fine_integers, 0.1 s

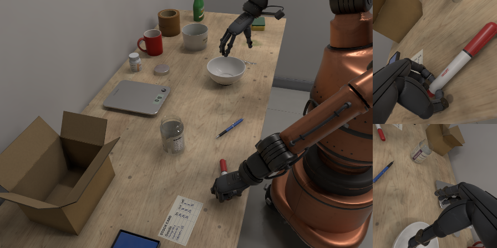R 413 -252 193, 0 0 -100, 100 0 0, 81, tips 13 -10 103, 18 89 104, 3 90 105, -11 90 102. L 679 114 0, -1 -1 -100, -91 42 0, 6, tips 14 -25 90, 15 -50 91, 5 -37 59, -8 -34 53. Camera 958 511 722, -30 -67 -68, -89 45 -5
41346,-25236,19334,-22197,-22224,6,8060,1252,-1034,10330,1776,8898,10428,330,8962,10528,-1056,8989,10218,67905,11428,-41,16877,-26389,58,582,1443,-2511,8998,1524,-5023,9084,509,-3683,5871,-837,-3403,5261

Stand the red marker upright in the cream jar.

41320,-25247,19353,-22200,-22227,-2,8060,1251,-1032,10330,1776,8896,10428,329,8961,10529,-1056,8988,10219,67938,11424,1012,16876,-26389,64,0,1434,-2799,8858,1619,-4681,9002,509,-3683,5571,-838,-3407,5103
